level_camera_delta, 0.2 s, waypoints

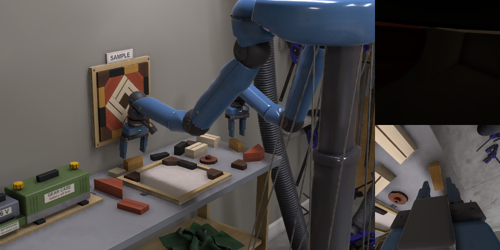R 217 778 2355, 1 100 -1, 89 0 45, 42. L -216 782 2132, -12 98 14, 72 -1 69, 90. Base. Camera 852, 0 30 95, 100 0 0

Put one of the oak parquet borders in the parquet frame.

R499500499500499501500 L500519499500502500500 B500500500
